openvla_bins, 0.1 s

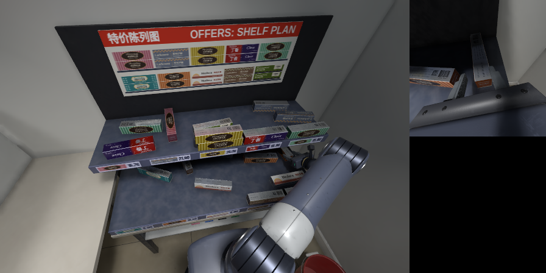R 502 107 984, -22 -22 95, 94 -30 15, 52. Base. Head -10 46. Camera 840, 0 -70 -72

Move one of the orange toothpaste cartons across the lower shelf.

130 126 130 125 125 136 121 128 128 128 128 128
